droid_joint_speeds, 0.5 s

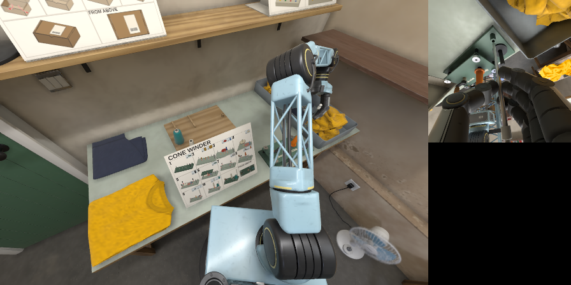R joints -6 58 -50 69 20 97 64, 692 -271 985, -57 -2 -82, -19 -97 16, 3, tips 0 -14 175, 30 5 176, 0 13 179, -30 5 176. Torso joints 454. Base. Camera 13 210 1596, 59 5 -81, 9 -100 0

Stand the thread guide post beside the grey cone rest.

[0.00, 0.01, 0.01, 0.01, 0.00, -0.02, 0.00, 1.00, 0.000, 0.000, 0.000, 0.000, 0.000, 0.000, 0.000, 0.000, 0.000, 0.000, 0.000, 0.000, 0.000, 0.000, 0.000, 0.000]
